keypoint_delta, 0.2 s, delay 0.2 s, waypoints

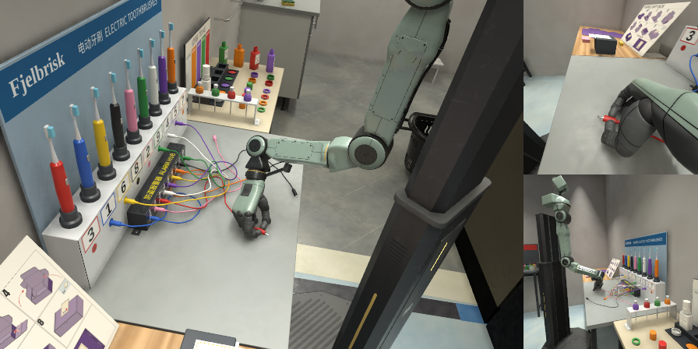R 89 847 819, 36 89 -27, -61 1 -79, 0, tips 23 41 128, 26 67 130, 8 53 79, -13 49 71. Base. Camera 844, 7 60 80, 99 -11 0

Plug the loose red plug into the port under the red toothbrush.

R490480490500500500500500500t500503499i500496499m500501497r500501497 B501500500
